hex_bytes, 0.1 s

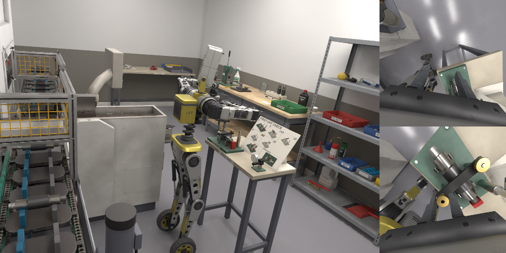R 331 722 2091, 0 100 0, 100 0 -5, 29. L 257 631 2326, 0 100 1, 99 0 -10, 60. Base. Camera 862, 4 33 94, 99 -12 0

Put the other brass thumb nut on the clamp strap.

7FF80181B800800800D34800800800800800800749800800800
